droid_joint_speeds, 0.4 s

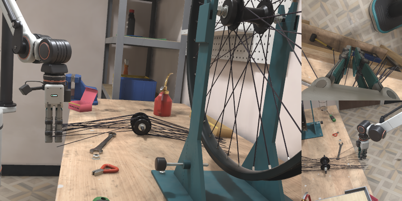R joints 4 24 136 2 89 -53, 567 -25 -4, 1 4 -100, -76 65 1, 13. Torso joints 18. Camera 1302 -673 275, -52 84 -15, 84 54 10

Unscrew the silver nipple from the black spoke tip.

[0.22, 0.51, -0.14, 0.53, 0.93, -0.30, 1.00, 0.000]
